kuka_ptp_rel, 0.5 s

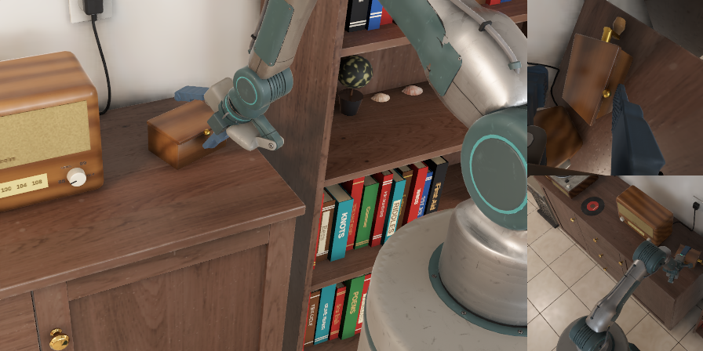R joints -3 64 95 -15 -17 -92, 733 59 55, 59 11 -80, -74 -31 -59, 90. Torso joints 322. Camera -427 592 908, 70 -40 -59, -45 -89 6

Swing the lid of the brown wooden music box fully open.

PTP_REL {A1 -0.07, A2 -3.62, A3 2.31, A4 -0.32, A5 -0.27, A6 0.55}
